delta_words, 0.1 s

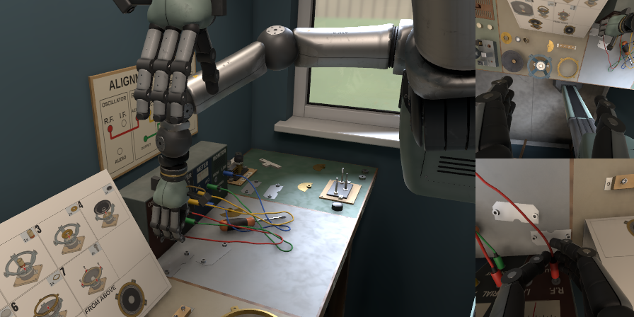R -149 527 866, -6 100 3, -42 1 -91, 3, tips 0 -14 145, 23 1 147, 0 6 147, -23 11 147. L -65 128 555, 0 100 0, 36 0 93, 126, tips 0 76 145, 23 -74 147, 0 -74 147, -23 -74 147. Base. Camera 622, 0 37 93, 100 0 0

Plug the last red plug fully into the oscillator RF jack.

R right 0 close 2t500514495i500496497m500494497r500493497 L right 0 tipaway 0 B500500500
